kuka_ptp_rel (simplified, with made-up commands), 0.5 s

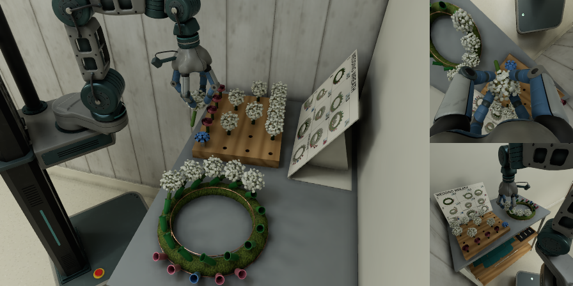R joints 58 -25 -10 107 23 77 -92, 369 -342 240, 2 -12 -99, 80 60 -5, 45, tips 0 -29 156, 33 0 157, 0 35 158, -31 0 156. Torso joints 583. Base. Camera -19 -1117 796, 38 66 -65, 86 -51 -2

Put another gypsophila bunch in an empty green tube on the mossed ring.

PTP_REL {A1 13.73, A2 -1.86, A3 -5.57, A4 8.40, A5 0.38, A6 -4.91, A7 -25.94}
GRIP(30.0)
SET_index({index_x 0.0, index_y 1.0, index_z 0.0})
SET_middle({middle_x 1.0, middle_y 0.0, middle_z -0.2})
SET_ring({ring_x 0.0, ring_y 1.0, ring_z 0.0})
